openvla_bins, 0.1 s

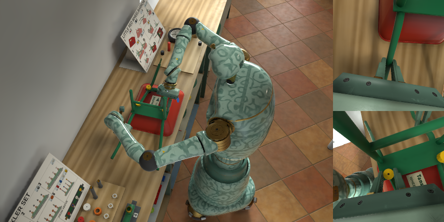R -11 -15 1791, -20 91 37, -93 -29 21, 27. L -221 109 1776, 14 31 94, 91 34 -25, 15. Base. Camera 2391, 0 -59 -80

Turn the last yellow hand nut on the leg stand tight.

129 128 128 126 145 151 0 128 128 128 128 128 128 1 128 128 128
